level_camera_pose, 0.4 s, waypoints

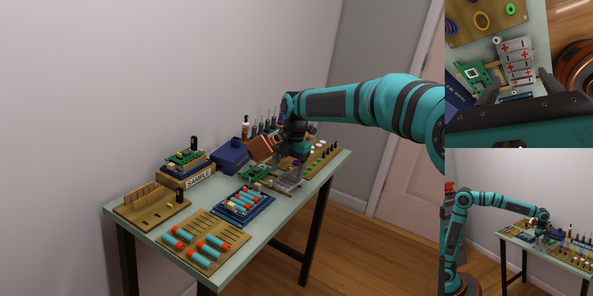R 234 517 885, -1 100 -1, 75 0 -67, 79. Camera 1348, 3 45 90, 100 -6 0
R558629471499600499575500433079

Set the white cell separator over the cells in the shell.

R561631473499600500574501433079
